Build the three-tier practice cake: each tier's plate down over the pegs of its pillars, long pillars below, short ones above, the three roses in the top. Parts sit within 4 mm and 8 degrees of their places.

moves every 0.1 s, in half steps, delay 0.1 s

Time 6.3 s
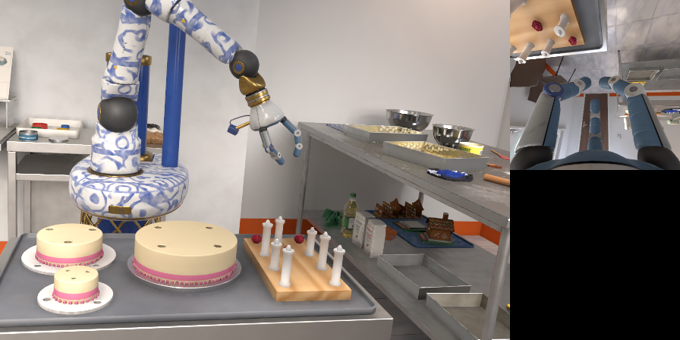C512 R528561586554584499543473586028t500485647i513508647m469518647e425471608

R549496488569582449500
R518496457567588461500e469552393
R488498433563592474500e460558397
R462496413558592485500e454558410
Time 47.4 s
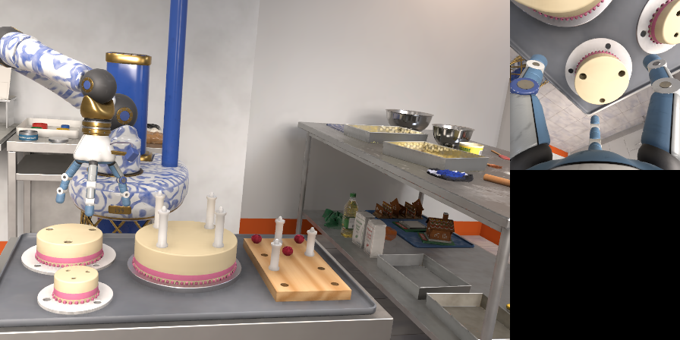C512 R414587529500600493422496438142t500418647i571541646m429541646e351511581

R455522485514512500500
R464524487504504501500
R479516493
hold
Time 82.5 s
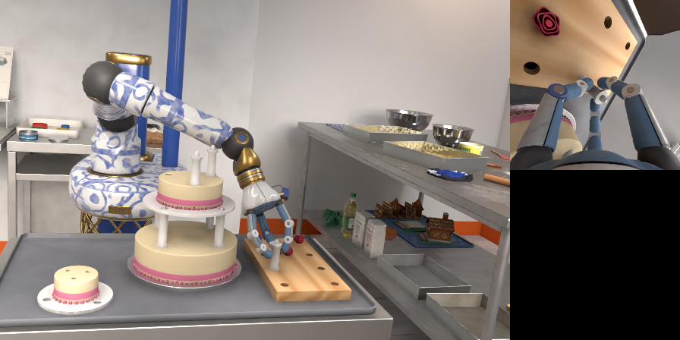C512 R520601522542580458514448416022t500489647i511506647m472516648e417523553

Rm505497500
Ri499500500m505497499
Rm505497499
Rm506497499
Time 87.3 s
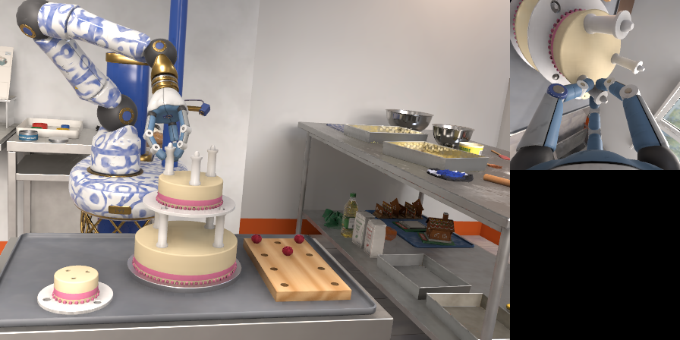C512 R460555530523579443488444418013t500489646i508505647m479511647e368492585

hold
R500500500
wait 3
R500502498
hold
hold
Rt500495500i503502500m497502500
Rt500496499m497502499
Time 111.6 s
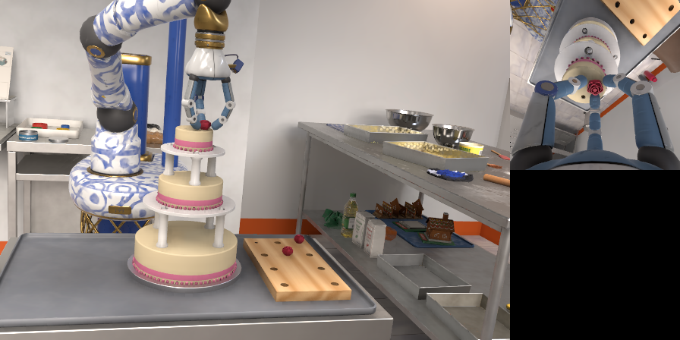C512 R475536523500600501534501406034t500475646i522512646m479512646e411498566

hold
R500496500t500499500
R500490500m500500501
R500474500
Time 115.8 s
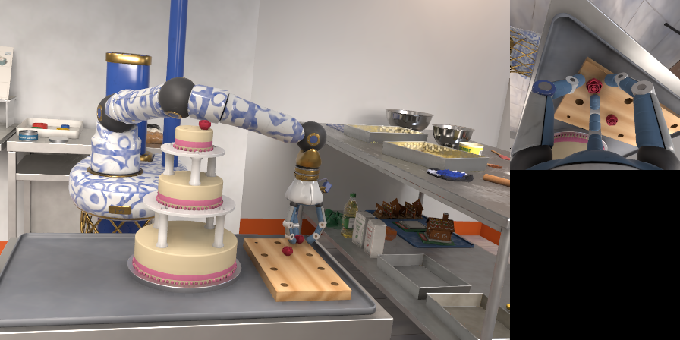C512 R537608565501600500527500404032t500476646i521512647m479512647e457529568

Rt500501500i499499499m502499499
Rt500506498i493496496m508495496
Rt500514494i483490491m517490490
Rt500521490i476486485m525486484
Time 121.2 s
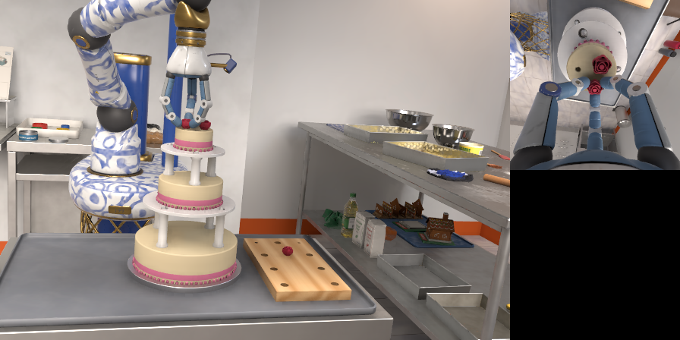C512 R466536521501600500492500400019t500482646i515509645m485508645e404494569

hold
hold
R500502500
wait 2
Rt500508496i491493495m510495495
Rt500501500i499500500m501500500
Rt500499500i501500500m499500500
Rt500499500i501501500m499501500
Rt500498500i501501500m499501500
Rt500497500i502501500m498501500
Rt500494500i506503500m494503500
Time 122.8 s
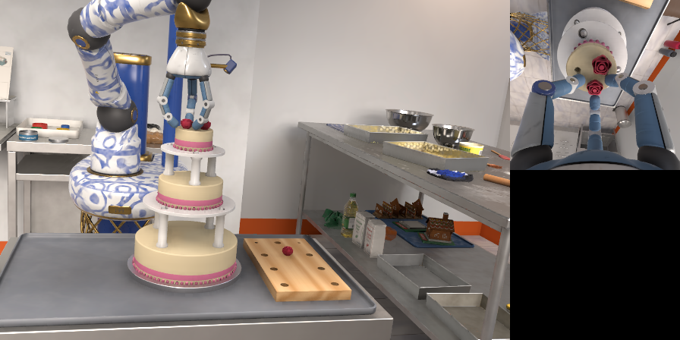C512 R466536521501600500492500400035t500474646i522513646m478513646e404495569

R500490500t500499500
R504474501
R513454504
R536458513
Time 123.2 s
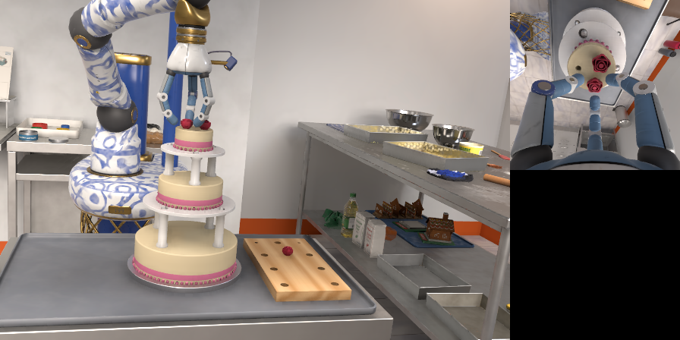C512 R467532521501600500492500400038t500473646i523514647m477513647e407494569

R571480525500500502500
R596504534
R603518537
R601524537
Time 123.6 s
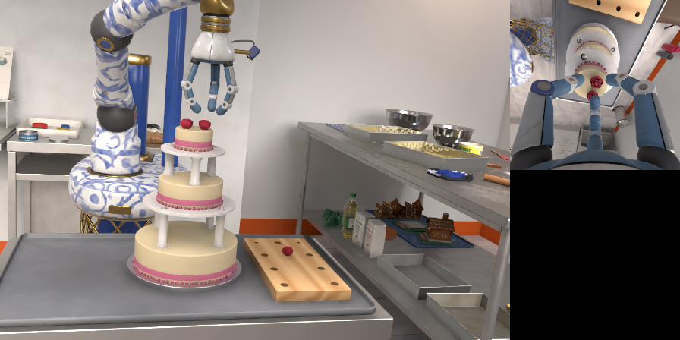C512 R483529527500600501492501400038t500473646i523514647m477513647e423496570

R599526535
R601530535
R598532533
R590544533
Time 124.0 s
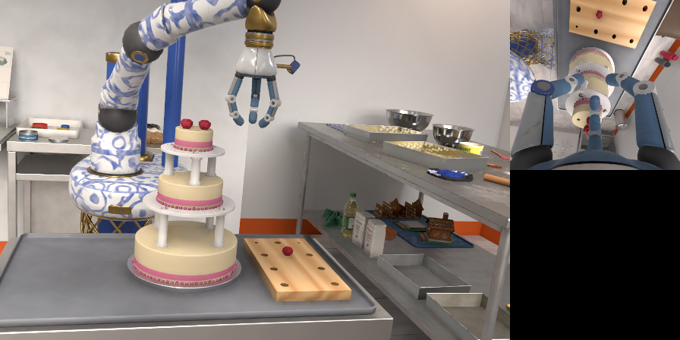C512 R505535534500600501492501400038t500473646i523514647m477513647e442502572

R577562528
R564580522500498500500
R549592517
R536598513
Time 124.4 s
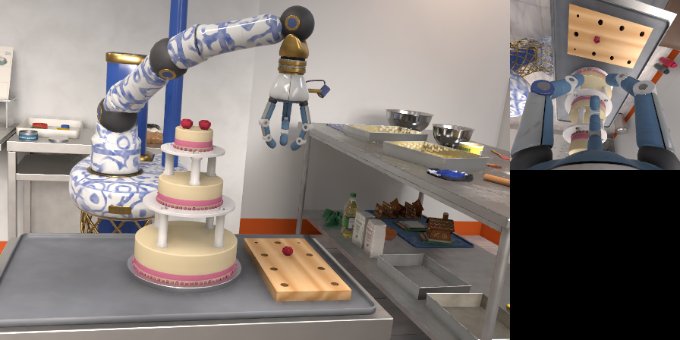C512 R521550540499600501493501400038t500473646i523514647m477513647e452511573

R526602510
R517606507
R511608504
R509606503
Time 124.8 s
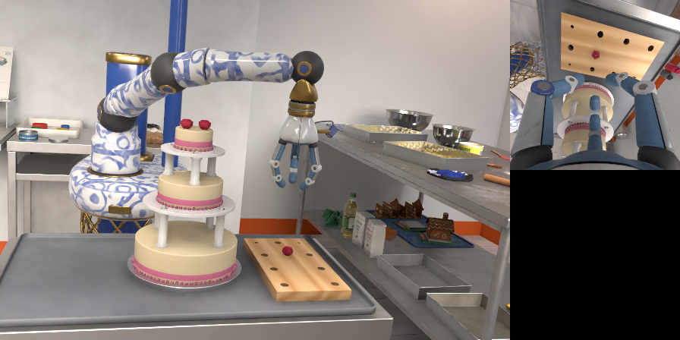C512 R527570542499600500493500400038t500473646i523514647m477513647e451516569

R506606501
R502592502
R500568500
R498542500
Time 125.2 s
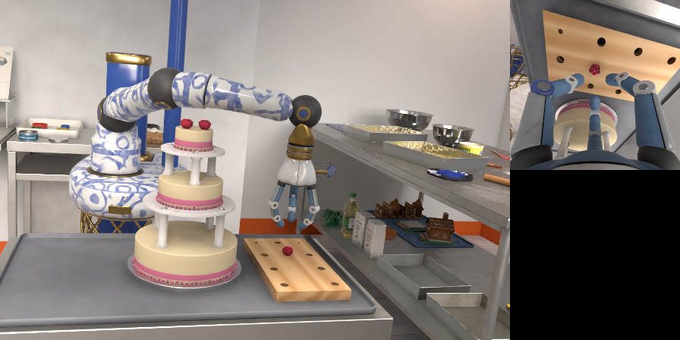C512 R528595542499600501493500400038t500473646i523514647m477513647e451526564

hold
R500502500
hold
hold
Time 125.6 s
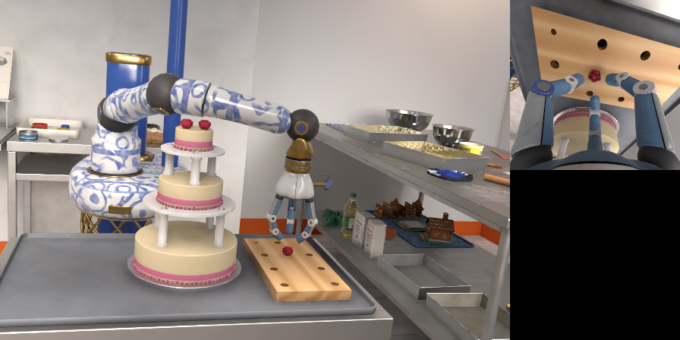C512 R528599542500600500493500400038t500473646i523514647m477513647e451527564

hold
hold
R500498500
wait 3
R496520503498502500500
R496540503498502498500
R498544500
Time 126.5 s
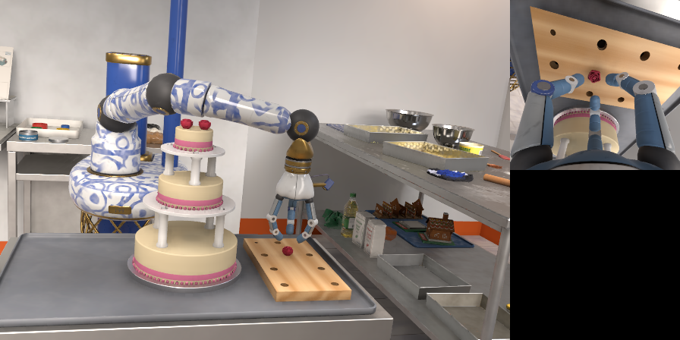C512 R528601542500600500492499400038t500473646i523514647m477513647e450529563

R498536498
R498520498
hold
hold
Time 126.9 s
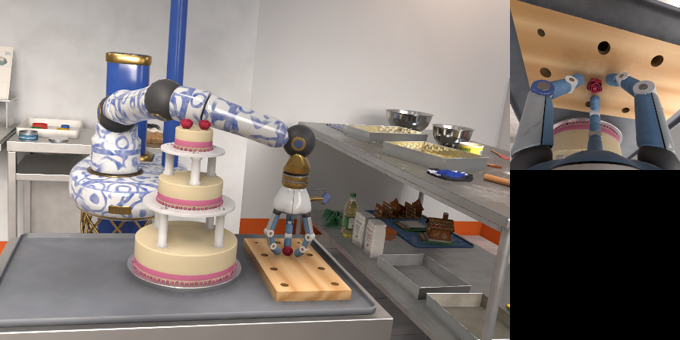C512 R528608542500600499492499400038t500473646i523514647m477513647e450531562

hold
Rt500505500i496497500m505497500
Rt500510500
Rt500505500i496497500m505497500
Rt500505500i495498500m505497500
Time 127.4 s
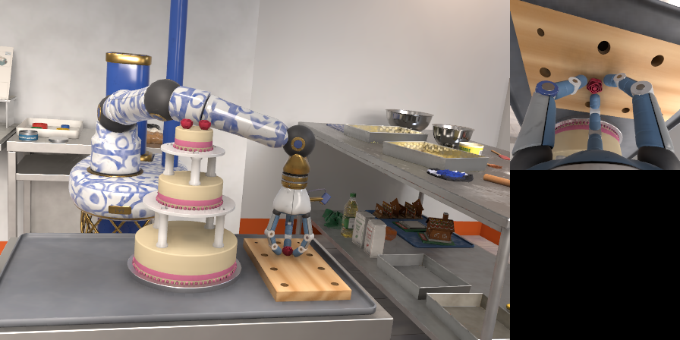C512 R527608542500600499492499400028t500480647i520511647m481511647e450531562

Rt500501500i498499500m502499500
Rt500506498i493496497m507496497
Rt500512495i486492492m514492492
hold
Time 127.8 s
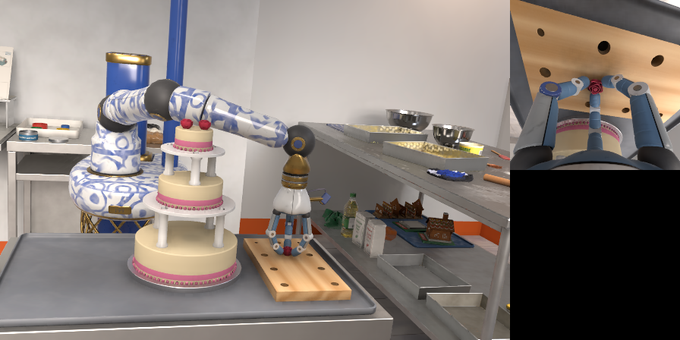C512 R527608542500600499492499400021t500482646i517510646m484509646e450531562

R500488500i488493494m512493494
R500466500t500509496
R498438500
R498414498
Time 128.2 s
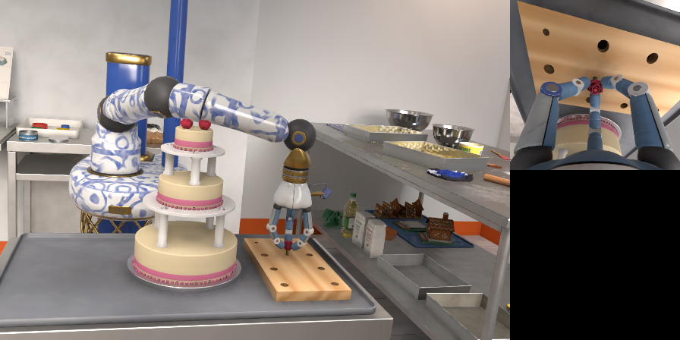C512 R527603542501600499492499400019t500483646i516510646m485509646e450529563

R494400499
R490396500t500511495i487492493m513493493
R485396496t500512494i486491492m514492492
R479398495500498502500
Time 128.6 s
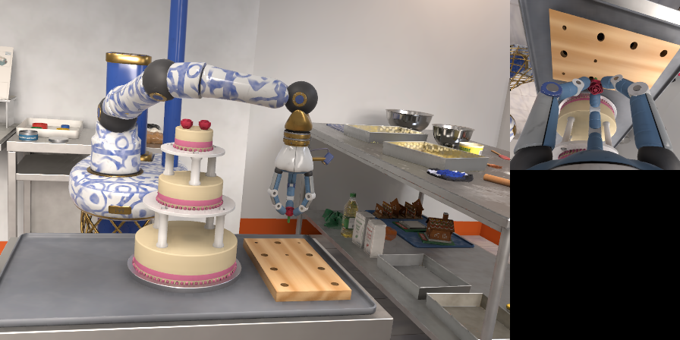C512 R525578542501600499492499400019t500483646i516510646m485509646e447517566

R470400492500496502500
R460404492500494500500
R450410488500492500500
R437418485500490502500
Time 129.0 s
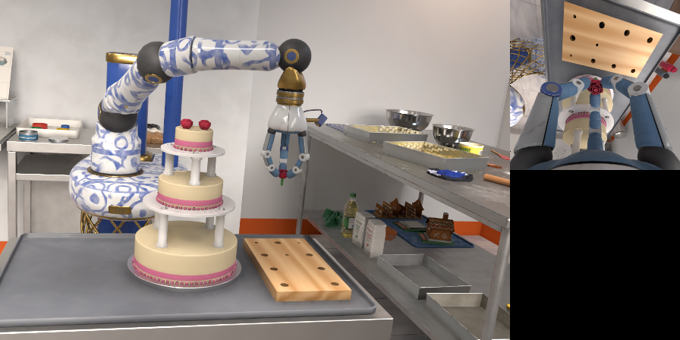C512 R518559540501600499496499400019t500484646i516510646m485509646e443510568

R429428485500490502500t500512494i485491492m515491492
R420436482500490502500
R416440479500490502500
R416442481500490500500
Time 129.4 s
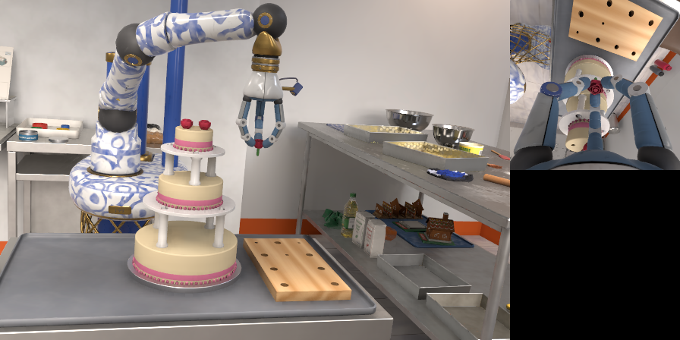C512 R502544537500600499503499400019t500484646i516510646m485509646e431501568

R416442481502490500500
R414440481502490502500
R414446479500488502500
R412452479500488502500
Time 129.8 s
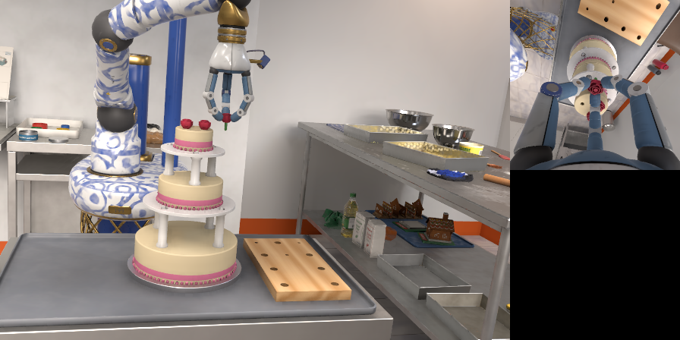C512 R484531533501600499511499401019t500484646i516510646m485509646e417495569

R425472483500490502500
R450502488
R475516494
R490510498
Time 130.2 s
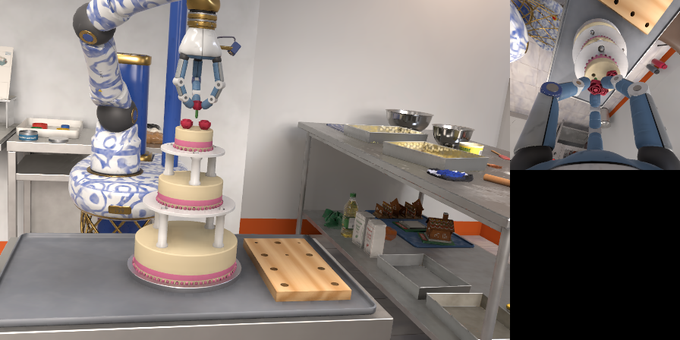C512 R469527530500600499517499401019t500484646i516510646m485509646e406492571

hold
hold
hold
hold
R500508502502500500500
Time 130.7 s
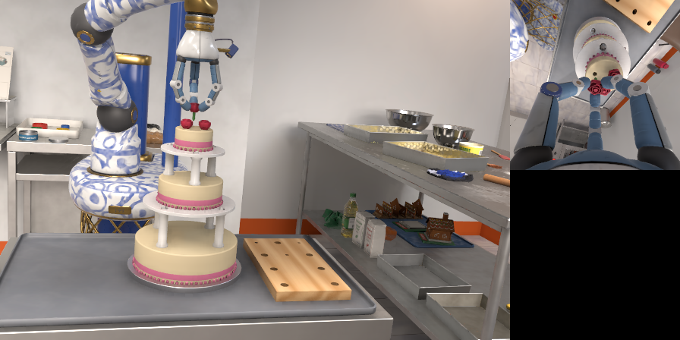C512 R469528530500600499517499401019t500484646i516510646m485509646e404492571

R500516502504500497500
R500516500
R498512500
R500510502
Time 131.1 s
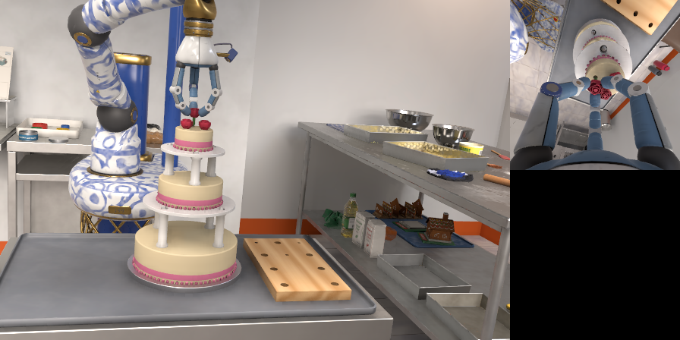C512 R469531530501600501517501401019t500484646i516510646m485509646e403493570

R500508500
R500504500
hold
hold
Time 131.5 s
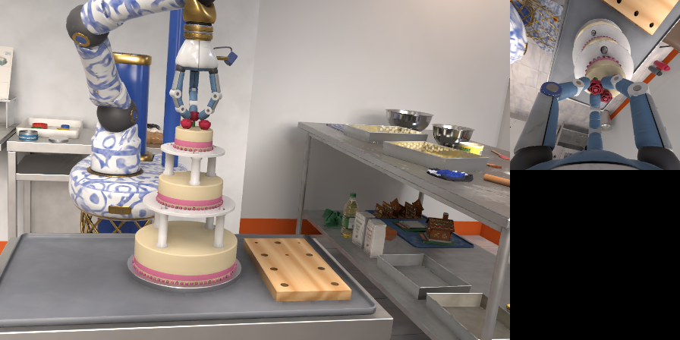C512 R469532530501600501517501401019t500484646i516510646m485509646e402493570

hold
R498506500
R498512500498500500500
R498512500
R500510500
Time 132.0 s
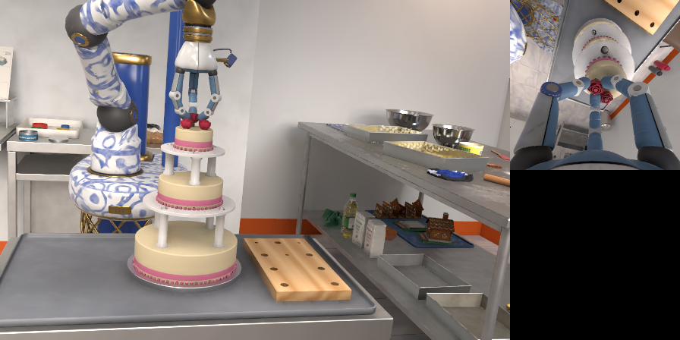C512 R469534530501600500517500401019t500484646i516510646m485509646e402493570

R500508500
R500506498
hold
hold
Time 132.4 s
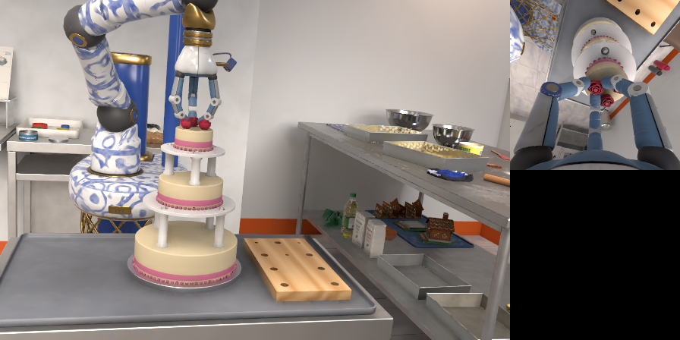C512 R469536530501600500517500401019t500484646i516510646m485509646e401494570

hold
R498500500t500491499i503502500m494503500
Rt500493498i504502500m494503499
Rt500493498i505503500m495504499
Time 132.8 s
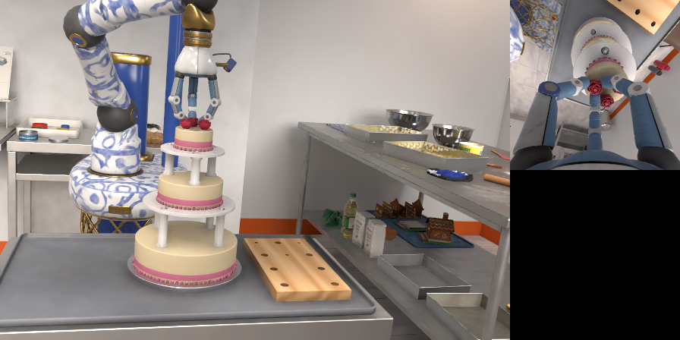C512 R469536530501600500517500401026t500478644i518510645m482510645e401494570

R500500500t500491500i504503500
Rt500494502i501501500m500500501
Rt500497502i498499500m502499501
hold
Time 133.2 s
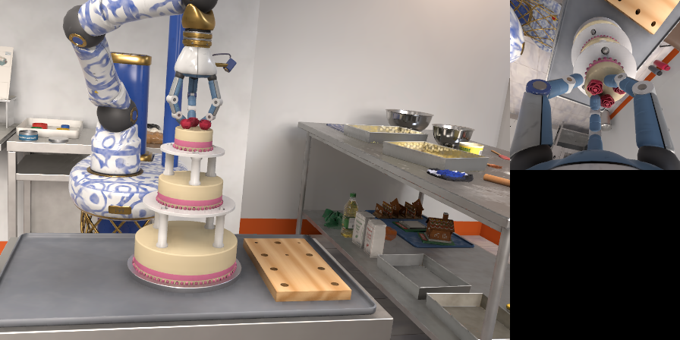C512 R469536530501600500517500401034t500471645i520512645m480512645e401494570

Rt500501501i496498501
Ri498499501
Rt500499501i499500501m500499501
Rt500499500
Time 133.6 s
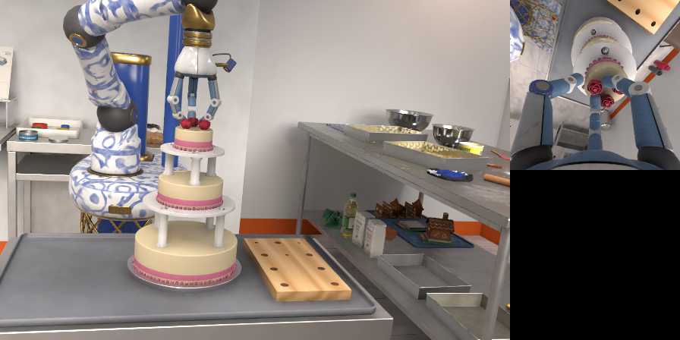C512 R469536530501600500517500401031t500472646i518510646m482511646e401494570

hold
hold
R500492500
R500482500
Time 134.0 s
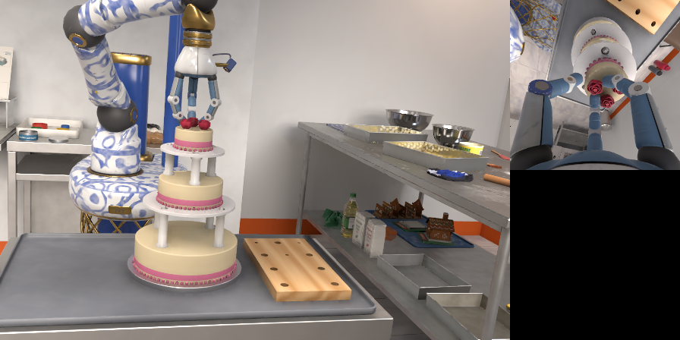C512 R469536530501600500517500401032t500471646i518511647m482510647e401494570

R500468500
R500460500
R500472502t500499500i501500500
hold
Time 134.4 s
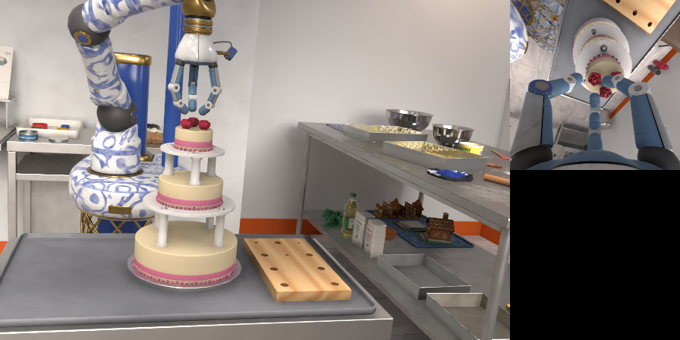C512 R469529530501600500517500401032t500471646i518511647m482510647e403492571

R500498500
hold
R496500499t500502500i507504500m494504500
R478496491t500496500i511506500m489507500
R456492480496500501500t500490500i515509500m485509500
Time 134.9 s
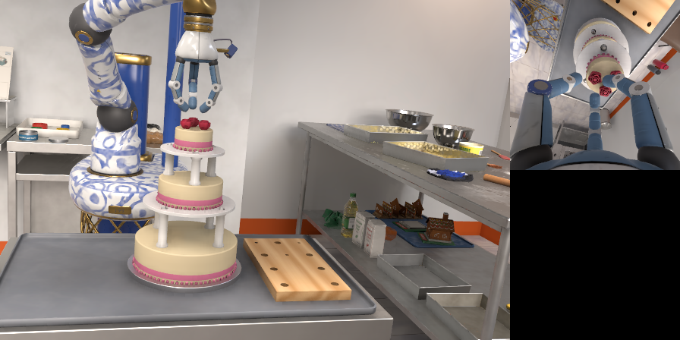C512 R468528529501600500517500401037t500470646i521512647m479512647e402492571

R433490472484500498500t500485500i516509500m484510500
R416492467469500497500t500483500i516509500m483510500
R405492464465500497500t500483500i516509500m483509500
R400492459467500497500t500482500i516509500m484509500
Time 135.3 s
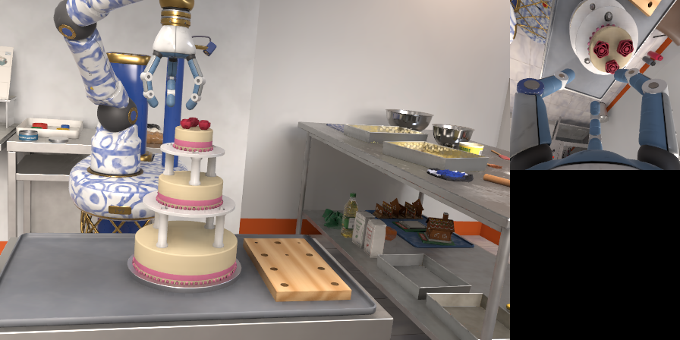C512 R452527523502599484517484403078t500452647i540523647m460523647e386488579

R398494457469500497500t500482500i516509500m484509500
R399496459469500499500t500484500i516509499m484509499
R405498462467500499500t500485500i516509499m484509499
R416502465467500497500t500488500i514508499m487508499
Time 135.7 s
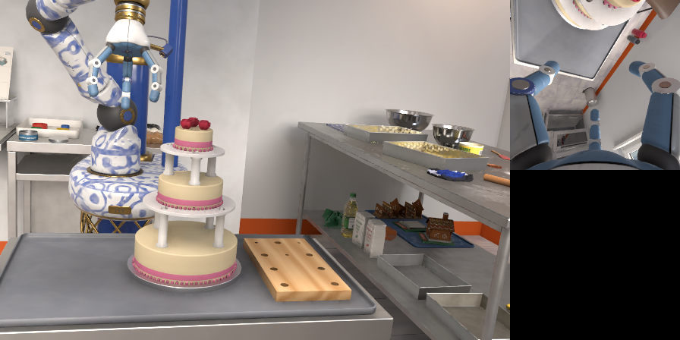C512 R433525514503593464517464408117t500433647i557533647m442533647e371488587

R433508472480502499500t500493501m492505500
R452512479t500495500
R478510487500500500500t500496499
Rt500498499
